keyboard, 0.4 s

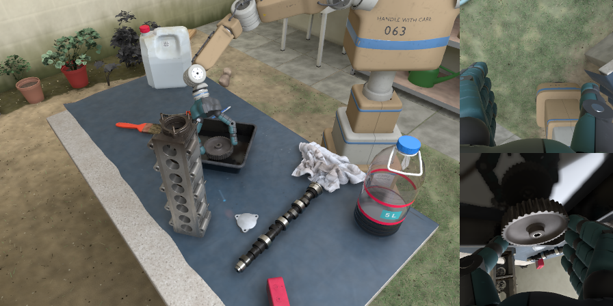R -80 813 944, 28 79 -55, 96 -19 21, 102, tips 0 -65 180, 43 63 184, 14 63 184, -14 63 184, -43 63 184. L 836 812 600, 0 100 0, -100 0 5, 156, tips 0 97 180, 43 -93 183, 14 -93 183, -14 -93 183, -43 -93 183. Camera 1613, -3 68 74, 100 4 0

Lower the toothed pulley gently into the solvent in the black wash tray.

R> a1 f29 w1 x14
